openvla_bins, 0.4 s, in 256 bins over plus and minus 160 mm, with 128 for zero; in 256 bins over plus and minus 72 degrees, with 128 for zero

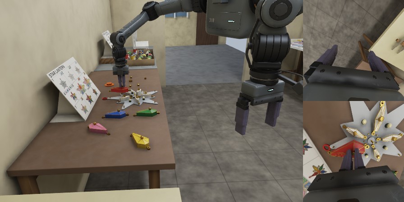R -187 -103 1408, 4 92 39, 100 -3 -3, 12. L 282 64 594, 3 92 39, -93 17 -32, 94. Base. Camera 545, -4 -92 -39

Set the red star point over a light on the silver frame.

127 129 129 128 128 128 0 128 128 128 128 128 128 255 128 128 128
